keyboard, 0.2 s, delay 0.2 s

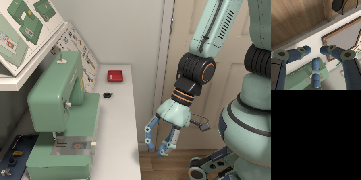R 86 460 440, -35 88 -32, -64 -48 -60, 22, tips 0 -20 146, 16 9 146, -16 9 146. Base. Camera 576, 2 52 86, 100 -5 0

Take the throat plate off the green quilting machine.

> a15 r6 s14 k9 e11 l1 z3
